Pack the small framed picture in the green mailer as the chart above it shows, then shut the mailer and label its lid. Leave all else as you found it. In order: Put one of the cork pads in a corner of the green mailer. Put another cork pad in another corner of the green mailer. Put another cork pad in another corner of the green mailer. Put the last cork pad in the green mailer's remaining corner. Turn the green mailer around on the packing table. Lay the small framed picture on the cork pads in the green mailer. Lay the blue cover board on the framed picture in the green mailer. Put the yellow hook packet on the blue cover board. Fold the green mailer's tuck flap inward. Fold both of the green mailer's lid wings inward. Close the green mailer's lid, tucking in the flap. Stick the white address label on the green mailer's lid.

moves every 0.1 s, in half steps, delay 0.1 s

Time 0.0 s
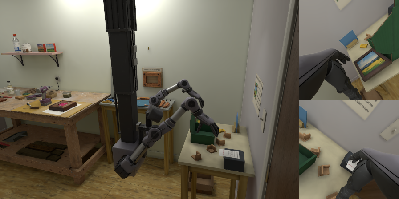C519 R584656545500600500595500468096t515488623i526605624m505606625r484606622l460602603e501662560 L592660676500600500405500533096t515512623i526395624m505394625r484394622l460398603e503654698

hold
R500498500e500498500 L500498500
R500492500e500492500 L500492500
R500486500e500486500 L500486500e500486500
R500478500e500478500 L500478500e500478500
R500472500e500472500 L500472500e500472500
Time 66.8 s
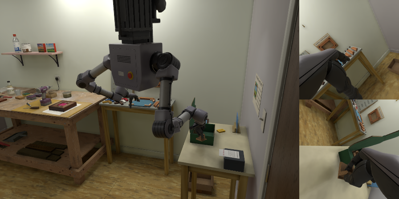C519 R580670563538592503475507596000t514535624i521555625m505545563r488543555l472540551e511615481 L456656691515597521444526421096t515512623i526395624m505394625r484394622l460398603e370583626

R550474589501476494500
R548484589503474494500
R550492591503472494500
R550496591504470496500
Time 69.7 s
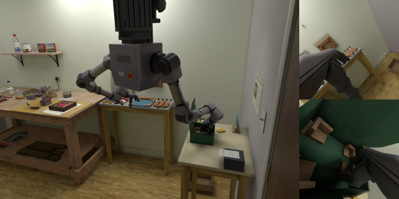C519 R606690613531591525432503573002t516533624i521557626m505545563r488543555l472540551e547623541 L456656691515597521444526421096t515512623i526395624m505394625r484394622l460398603e370583626

Rt500499500
Rt500497500i500503500
Rt500495500i501507500m500499503r500499503l500499502
Rm500500506r500498506l500499504
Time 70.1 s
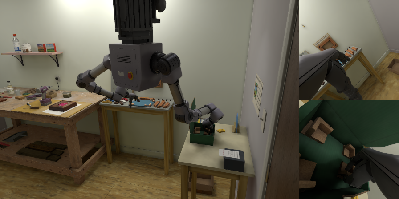C519 R606690613532591525432503573006t515531624i521559626m505545563r488543556l472540551e547623541 L456656691515597521444526421096t515512623i526395624m505394625r484394622l460398603e370583626

Rt500498500m500500506r500497507l500499504
Rt500501500i500501500m500500506r500498506l500499505
Rt500501500m500499505r500499504l500499504
R500496500m500499504r500500503l500499504
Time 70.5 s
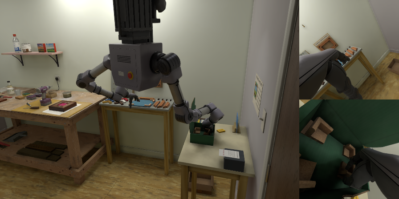C519 R606690613532591525432503573010t515529624i522564626m505544571r489540564l473538557e547623541 L456656691515597521444526421096t515512623i526395624m505394625r484394622l460398603e370583626

R498478500502498500500
R496464502504496500500t500499500i500501500
R488470505512486497500t500495500i501504500m500500501
R479488508519476494500t500494500i501506500
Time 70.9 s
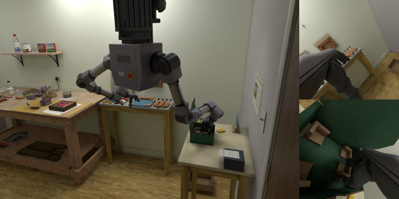C519 R606685614532590529430502571011t515528624i522565626m505543574r489540566l473538560e546623540 L456656691515597521444526421096t515512623i526395624m505394625r484394622l460398603e370583626

R473498509521472494500
R473500511523470493500
R475504513523470493500
R477510511521472494500
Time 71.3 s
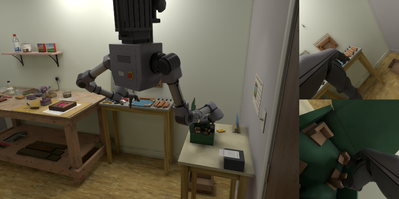C519 R600684617528583549417496555018t515523624i523570626m505543574r489540566l473538560e546624536 L456656691515597521444526421096t515512623i526395624m505394625r484394622l460398603e370583626

R483522508516480496500
R492532505510488497500
R508528499
R522514496
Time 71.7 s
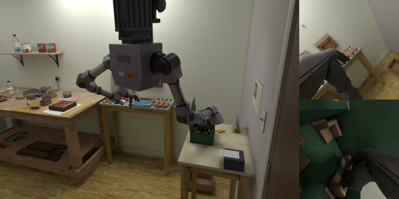C519 R597689619523576560410493543019t515523624i523570626m505543574r489540566l473538560e548623537 L456656691515597521444526421096t515512623i526395624m505394625r484394622l460398603e370583626

R530504495
R530500495
R523500493
R517500494
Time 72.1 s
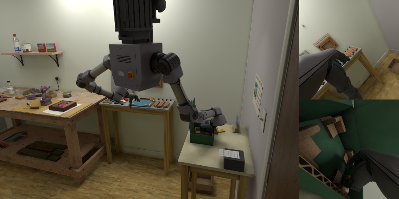C519 R603690618524576560410494543019t515523624i523570626m505543574r489540566l473538560e553621539 L456656691515597521444526421096t515512623i526395624m505394625r484394622l460398603e370583626

hold
hold
R496502502
R494500505
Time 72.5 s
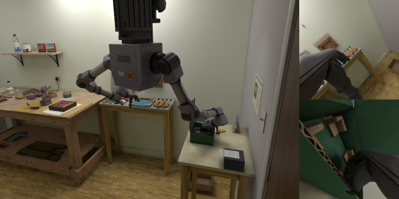C519 R604690617523576560410493543019t515523624i523570626m505543574r489540566l473538560e555620539 L456656691515597521444526421096t515512623i526395624m505394625r484394622l460398603e370583626

R499500510
R507500513
hold
hold
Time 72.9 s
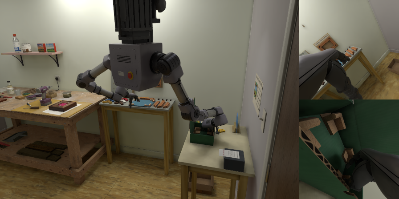C519 R605690619524576560410494543019t515523624i523570626m505543574r489540566l473538560e556620541 L456656691515597521444526421096t515512623i526395624m505394625r484394622l460398603e370583626

R491498493
R487496491
R489498491
hold
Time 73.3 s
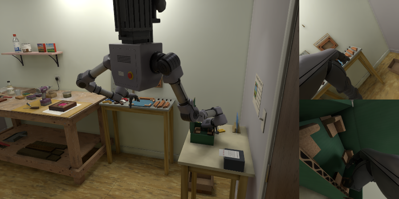C519 R603689618524576560410494543019t515523624i523570626m505543574r489540566l473538560e554620539 L456656691515597521444526421096t515512623i526395624m505394625r484394622l460398603e370583626

hold
hold
R500472500
R500442500
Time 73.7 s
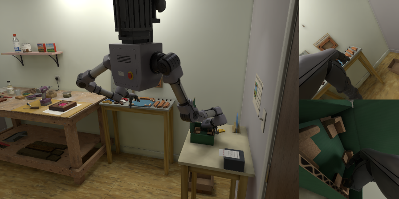C519 R603689618523576560410493543019t515523624i523570626m505543574r489540566l473538560e554621539 L456656691515597521444526421096t515512623i526395624m505394625r484394622l460398603e370583626

R500428500
R500434500
R500458500
hold
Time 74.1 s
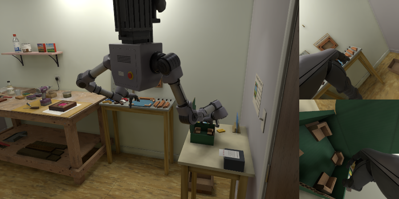C519 R603675618524576560410494543019t515523624i523570626m505543574r489540566l473538560e552622534 L456656691515597521444526421096t515512623i526395624m505394625r484394622l460398603e370583626

hold
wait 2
Rt500496501i500505501m500500504
Rt499485502i502517502m500505522
Rt500474501i502524501m500529544
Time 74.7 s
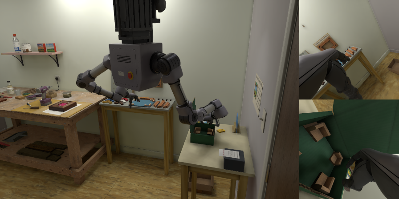C519 R603674618523576560410493543020t515522625i523571626m505543575r489540566l473538560e552622534 L456656691515597521444526421096t515512623i526395624m505394625r484394622l460398603e370583626

Rt500471498i503528497m500554543
Rt501480496m500551524
Rt500490497m500535505
Rm500515500
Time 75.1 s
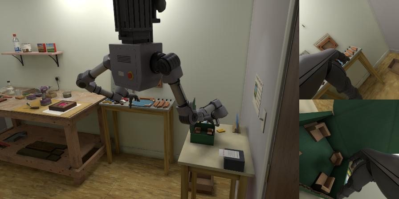C519 R603674618523576560410494543090t515492624i526603625m505591625r489540566l473538560e552622534 L456656691515597521444526421096t515512623i526395624m505394625r484394622l460398603e370583626

Rm500507500
hold
hold
hold
R502478496t500504501i500497501m500499500
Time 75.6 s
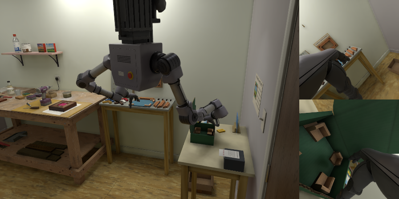C519 R603674618523576560410494543096t515488623i526605624m505606625r489540566l473538560e552622534 L456656691515597521444526421096t515512623i526395624m505394625r484394622l460398603e370583626

R506456485496498502500t500510502i499493501m500495500
R518452460485496506500t500513501i499490501m500492500
R529462435475496509500t500513501i499490500m500490500
R533472418469496511500t500511500i499490500m500490500
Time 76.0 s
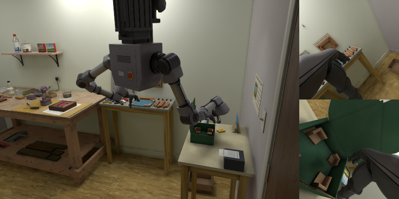C519 R604668614521579557410494543087t515497624i525598626m505601625r489540566l473538560e554622531 L456656691515597521444526421096t515512623i526395624m505394625r484394622l460398603e370583626

R535480412467494512500t500510500i499490500m500489500
R535482414469494511500t500511500i499490500m500489500
R535482418469494511500t500511500i499490500m500489500
R531486428473494509500t500510500i499490500m500490500
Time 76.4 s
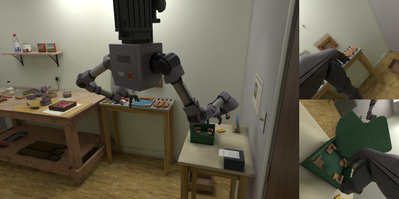C519 R611663595513592538409496540060t515511625i524584626m505588625r489540566l473538560e563617524 L456656691515597521444526421096t515512623i526395624m505394625r484394622l460398603e370583626

R524490443477496507500t500508500i499490500m500490500
R512496466487498505500t500502500i500495500m500490500
R505498489t500502500i500496500m500495500
Rt500500499m500501500
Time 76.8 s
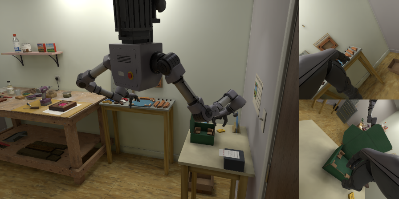C519 R616661582507597523408497538038t515521625i523573626m505574625r489540566l473538560e569613522 L456656691515597521444526421096t515512623i526395624m505394625r484394622l460398603e370583626

Rt500505499i500496499m500499499r500500499l500500499
Rt500501500i500500499m500498500r500500501l500499500 B500501500
Rt500502500i500499500m500498500r500501500 B504508501
R498500500t500505499i500498500m500497500r500500498l500500499 B511521502
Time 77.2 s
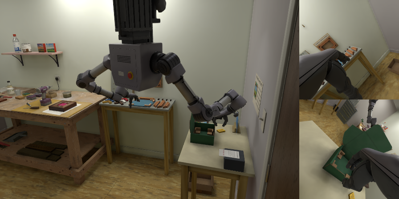C519 R616661582506597523408497538032t515524624i523570625m505572625r489540566l473538559e570613522 L456656691515597521444526421096t515512623i526395624m505394625r484394622l460398603e370583626

R498500504500500500500t500499500i500501500m500499500r500499500l500501500 B517535504
Rr500500501 B522546505
Rl500500501 B523549505
B522545505
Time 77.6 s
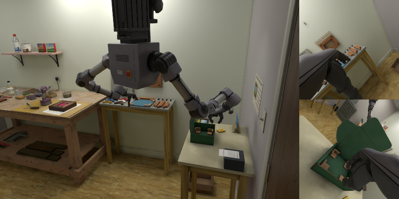C519 R611661597506597523407497537032t515524624i523570625m505570625r489540566l473538559e565613537 L450656705515597521445526420096t515512623i526395624m505394625r484394622l460398603e365583638

B518537504
B512524503
hold
hold
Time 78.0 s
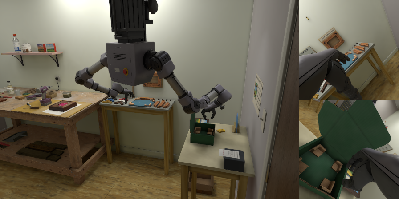C519 R604661617506597523407497536033t515523624i523571625m505570625r489540566l473538560e560613555 L442655722515597522446526420096t515512623i526395624m505394625r484394622l460398603e358583654

hold
hold
hold
hold
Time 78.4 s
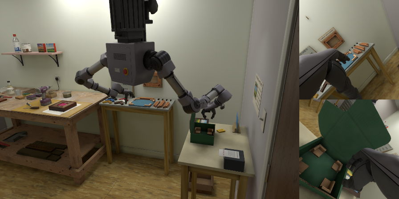C519 R605661616506597523407497536033t515523624i523571625m505570625r489540566l473538560e560613555 L443656721515597521446526420096t515512623i526395624m505394625r484394622l460398603e358583654

R510504485494502501500
R523508469490506503500
R536516458485508506500
R539524452481508506500
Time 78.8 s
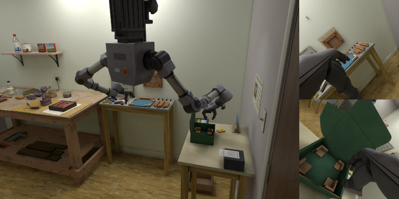C519 R607662612505598520407498538033t515523624i523571625m505570625r489540566l473538560e561612554 L443656721515597522446526420096t515512623i526395624m505394625r484394622l460398603e358583654

R525526453480500504500
R507526451482492502500
R498522458484486502500
R499514468486486503500
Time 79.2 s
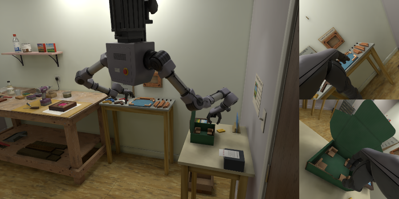C519 R612667602502600506408500538033t515522624i523571625m505570625r489540566l473538560e565610557 L443656721515597522446526420096t515512623i526395624m505394625r484394622l460398603e358583654

R502506484492492503500
hold
hold
hold
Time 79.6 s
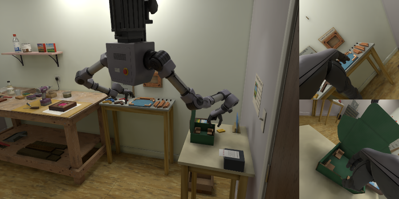C519 R612669597500600500405500532033t515522624i523571625m505570625r489540566l473538560e565609559 L443656721515597522446526420096t515512623i526395624m505394625r484394622l460398603e358583654

R500514498
R500528498
R498538498
R498544498
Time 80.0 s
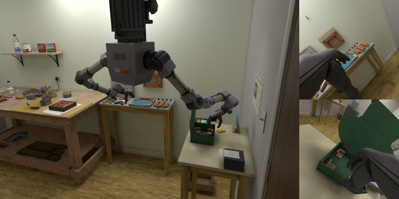C519 R612672597500600500405500532033t515522624i523571625m505570625r489540566l473538560e565609560 L443656721515597522446526420096t515512623i526395624m505394625r484394622l460398603e358583654

R498544500
R500540500
R502532500
R500522500
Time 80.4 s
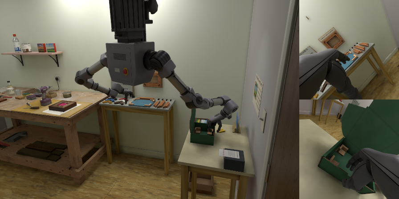C519 R612681596500600500405500532033t515522624i523571625m505570625r489540566l473538560e566609565 L443656721515597522446526420096t515512623i526395624m505394625r484394622l460398603e358583654

R500510500
hold
hold
R500500500t500501500i500499500m500499500
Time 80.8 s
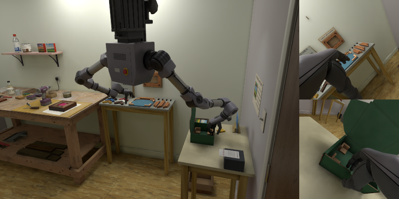C519 R612684596500600500405500532033t515522624i523571625m505570625r489540566l473538560e566608567 L443656721515597522446526420096t515512623i526395624m505394625r484394622l460398603e358583654

Rt500505500i500496500m500496500
hold
Rt500504500i500496500m500496500
Rt500503500i500496500m500496500
Rt500503500i500496500m500496500
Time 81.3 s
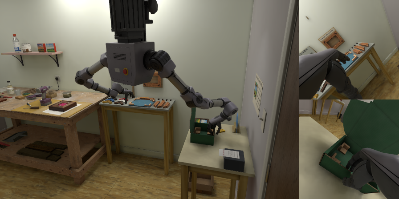C519 R612684596500600500405500532025t515527624i522567625m505566625r489540566l473538560e566608567 L443656721515597522446526420096t515512623i526395624m505394625r484394622l460398603e358583654

Rt500503500i500496500m500496500
Rt500503500i500496500m500496500
Rt500503500i500496500m500496500
Rt500503500i500496500m500496500
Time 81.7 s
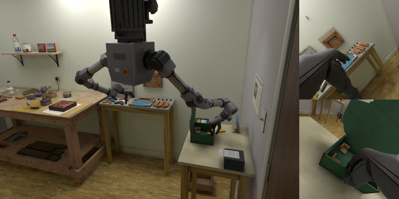C519 R612684596500600500405500532016t515531624i522562625m505561625r489540566l473538560e566608567 L443656721515597522446526420096t515512623i526395624m505394625r484394622l460398603e358583654

Rt500504500i500496500m500496500
Rt500504500i500496500m500496500
Rt500504500i500496500m500496500
Rt500504500i500496500m500495500
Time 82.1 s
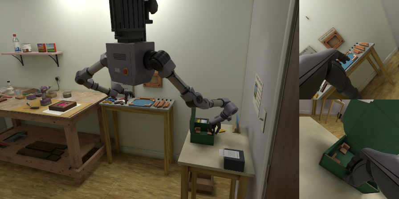C519 R612684596500600500405500532007t515535624i521557625m505556625r489540566l473538560e566608567 L443656721515597522446526420096t515512623i526395624m505394625r484394622l460398603e358583654

Rt500504500i500495500m500495500
Rt500504500m500499500
Rt501511496i500495498m500495497r500500499l500500499
Rt502523490i499490495m500490494r500500497l500500497
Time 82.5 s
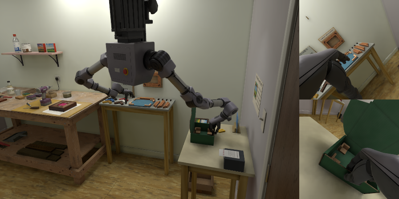C519 R612684596500600500405500532000t515537625i521553626m505553626r489540566l473538560e566608567 L443656721515597522446526420096t515512623i526395624m505394625r484394622l460398603e358583654

Rt504532483i499485492m500485490
Rt504530485m500485491r500500497l500500497
Rt505530485i499484493m500484491r500500497l500500498
Rr500500497l500500498
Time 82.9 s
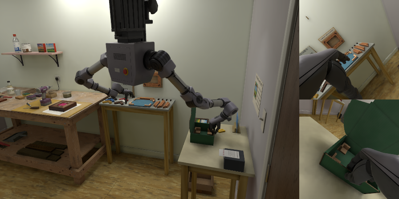C519 R612684596500600500405500532000t515540624i521552625m505552625r489540563l473538557e566608567 L443656721515597522446526420096t515512623i526395624m505394625r484394622l460398603e358583654

Rr500500497l500500498
R500500498500502500500
R496500482500510500500r500501497l500501498
R490498465500522500500
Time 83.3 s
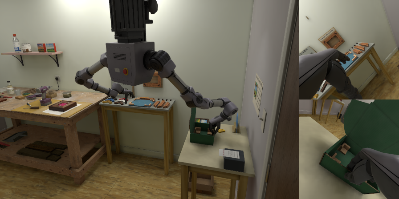C519 R612684596500600500406500533000t515540624i521552625m505552625r489540559l473538554e566608566 L443656721515597522446526420096t515512623i526395624m505394625r484394622l460398603e358583654

R485498453500532500500
R483498454500536500500t505530484r500501498l500501498
R483498456500536500500
R483500458500536500500
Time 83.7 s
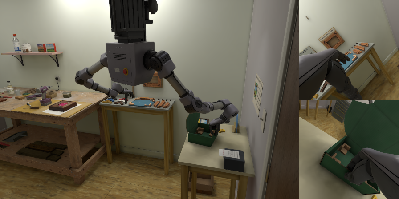C519 R609684588500600500414500552000t515540624i521552625m505552625r488542557l473539552e561612549 L443656721515597521446526420096t515512623i526395624m505394625r484394622l460398603e358583654

R484500462500538500500
R482500466502538500500
R482500468502538500500
R483500472500538500500
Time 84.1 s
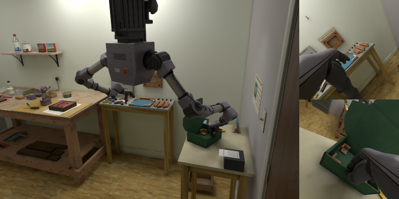C519 R605683580500600499432501573000t515540623i521552625m505552625r488542556l472539551e557610530 L443656721515597521446526420096t515512623i526395624m505394625r484394622l460398603e358583654

R481500476500538500500
R480500478502538500500
R480500480502538500500
R480500482500536500500
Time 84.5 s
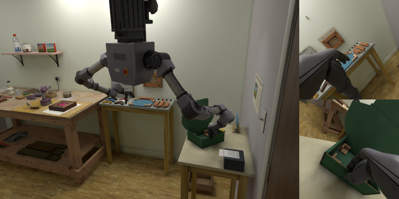C519 R601683574500600500454500589000t515540623i521552625m505552625r488542556l472539551e552605515 L443656721515597521446526420096t515512623i526395624m505394625r484394622l460398603e358583654

R480500486500536500500
R479500488500538500500
R479500490500538500500
R479500492500538498500
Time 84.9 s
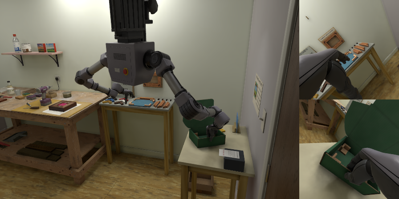C519 R597683571500600499481500598000t515540623i521552625m505552625r488542556l472539551e548598504 L443656721515597521446526420096t515512623i526395624m505394625r484394622l460398603e358583654

R479500494500538498500
R477500496500538500500
R478500500500538500500
R478500502500538500500
